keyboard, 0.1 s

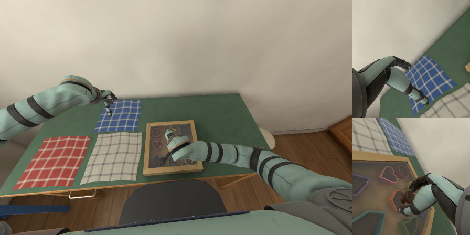R -21 557 259, 7 99 12, -42 -8 90, 52, tips 13 6 104, 18 70 105, 3 71 105. L -291 425 373, 0 100 0, 9 0 -100, 81, tips 13 10 103, 18 -89 104, 3 -90 105. Base. Head -5 50. Camera 1422, 1 81 59, 100 -1 0

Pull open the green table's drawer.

R> r6 x1
